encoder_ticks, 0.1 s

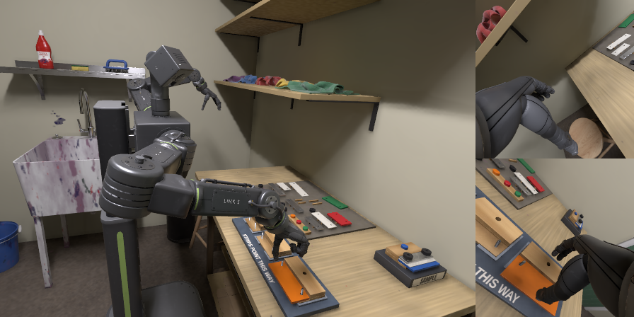R joints 76 121 -93 130 69 -37 22, 320 -472 102, 2 -5 -100, 100 -6 2, 61, tips 13 3 104, 20 76 105, 6 76 105, -8 34 55, -18 33 50. L joints 39 119 -17 109 115 -68 10, 378 448 373, 0 0 -100, -100 0 0, 81, tips 13 10 103, 18 -89 104, 3 -90 105, -11 -90 102, -24 -88 86. Torso joints 672. Base. Camera -57 -939 559, 39 87 -31, 92 -39 6
2908,3425,986,3529,2831,1623,2300,61,13,3,104,20,76,105,6,76,105,-8,34,55,-18,33,50,2490,3404,1860,3293,3353,1269,2160,81,13,10,103,18,-89,104,3,-90,105,-11,-90,102,-24,-88,86,672,0,0,2048

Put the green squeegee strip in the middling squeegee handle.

2908,3425,986,3529,2831,1623,2300,61,13,2,104,20,76,105,6,76,105,-8,34,55,-18,33,51,2490,3404,1860,3293,3353,1269,2160,81,13,10,103,18,-89,104,3,-90,105,-11,-90,102,-24,-88,86,671,0,-1,2050
